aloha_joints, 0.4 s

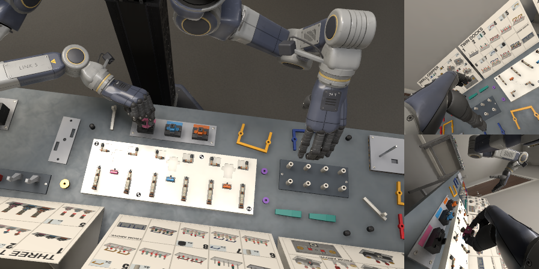R joints 21 72 -131 132 -26 -56 59, 268 91 100, 56 36 -75, -7 92 39, 7, tips 17 32 124, 15 62 125, 7 45 63, -10 43 56, -22 41 51. L joints 93 65 -29 106 77 -115 -9, 309 480 281, 0 0 -100, -100 0 0, 96, tips 15 12 123, 21 -106 124, 4 -106 125, -13 -107 122, -28 -104 102. Torso joints 595. Base. Camera 628 273 1006, -36 -2 -93, -12 99 2
[1.618, 1.128, -0.504, 1.848, 1.339, -2.010, -0.150, 1.00, 0.015, 0.012, 0.123, 0.021, -0.106, 0.124, 0.004, -0.106, 0.125, -0.013, -0.107, 0.122, -0.028, -0.104, 0.102, 0.374, 1.248, -2.287, 2.295, -0.461, -0.970, 1.022, 0.07, 0.017, 0.032, 0.124, 0.015, 0.062, 0.125, 0.007, 0.045, 0.063, -0.010, 0.043, 0.056, -0.022, 0.041, 0.051, 0.595, 0.000, 0.000, 0.000]

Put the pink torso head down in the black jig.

[1.618, 1.127, -0.504, 1.849, 1.339, -2.010, -0.149, 1.00, 0.015, 0.012, 0.123, 0.021, -0.106, 0.124, 0.004, -0.106, 0.125, -0.013, -0.107, 0.122, -0.028, -0.104, 0.102, 0.085, 1.292, -2.126, 2.315, -0.049, -1.280, 0.745, 0.00, 0.018, 0.048, 0.119, 0.018, 0.047, 0.120, 0.007, 0.045, 0.063, -0.010, 0.043, 0.055, -0.021, 0.041, 0.051, 0.596, 0.000, 0.000, 0.000]
